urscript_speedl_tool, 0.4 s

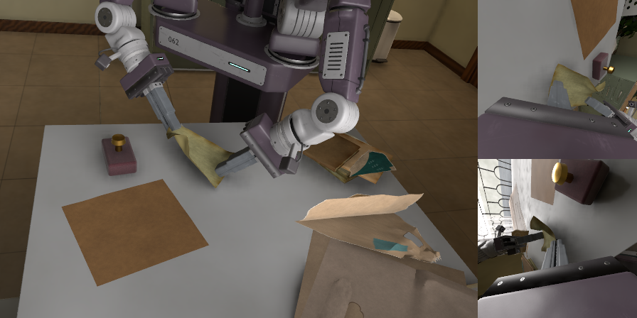R -63 513 758, 57 61 -55, -61 77 22, 2. L 53 542 669, -64 74 20, -71 -67 21, 0. Camera 559, 10 61 79, 99 -16 0

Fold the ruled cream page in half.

speedl(in_tool([-0.001, -0.002, 0.001, 0.24, 0.02, 0.09]), a=5) # right
rq_move(232) # right
speedl(in_tool([0.000, 0.000, 0.000, 0.00, 0.00, 0.00]), a=5) # left
rq_move(254) # left
